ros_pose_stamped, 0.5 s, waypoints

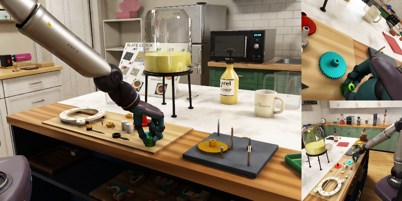R 494 121 30, 5 1 -100, 96 26 5, 8, tips 15 35 124, 24 57 125, 6 59 125, -10 40 65, -21 39 59. Base. Camera 298 -679 359, 24 94 -25, 97 -26 -3
pose: {position: {x: 0.4936, y: 0.1205, z: 0.0302}, orientation: {x: 0.606, y: 0.795, z: 0.019, w: 0.015}}
gripper: {position: 0.0078}
thumb: {thumb_x: 0.0149, thumb_y: 0.0350, thumb_z: 0.1242}
index: {index_x: 0.0240, index_y: 0.0569, index_z: 0.1252}
middle: {middle_x: 0.0061, middle_y: 0.0586, middle_z: 0.1252}
ring: {ring_x: -0.0101, ring_y: 0.0401, ring_z: 0.0650}
little: {little_x: -0.0214, little_y: 0.0393, little_z: 0.0589}
base: {forward: 0.0000, left: 0.0000, turn_left: 0.000}

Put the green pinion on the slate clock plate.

pose: {position: {x: 0.4942, y: 0.1198, z: 0.0575}, orientation: {x: 0.606, y: 0.795, z: 0.019, w: 0.015}}
gripper: {position: 0.0000}
thumb: {thumb_x: 0.0160, thumb_y: 0.0419, thumb_z: 0.1228}
index: {index_x: 0.0233, index_y: 0.0540, index_z: 0.1242}
middle: {middle_x: 0.0061, middle_y: 0.0557, middle_z: 0.1240}
ring: {ring_x: -0.0100, ring_y: 0.0401, ring_z: 0.0609}
little: {little_x: -0.0207, little_y: 0.0403, little_z: 0.0541}
